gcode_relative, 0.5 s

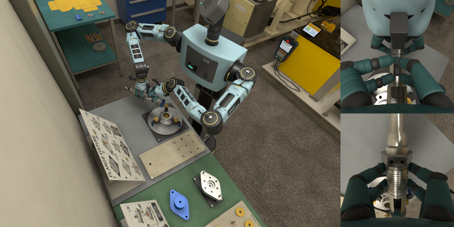R 322 -248 113, 1 -1 -100, -95 -32 0, 30, tips 18 -23 130, 19 23 130, -19 24 130, -19 -24 130. L 303 -191 157, 23 -68 -69, -95 -32 0, 0, tips 1 -1 132, 19 -13 105, -19 -12 105, -19 12 105. Base. Camera 845 428 1079, -45 -38 -81, -69 72 5

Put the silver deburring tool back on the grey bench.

T1 G91 G1 X0.0 Y0.0 Z0.0 A0.0 B0.0 C0.0 S15.4
T1 M100 (ring) -1.0 0.1 -1.1
T2 G91 G1 X0.1 Y-0.4 Z0.4
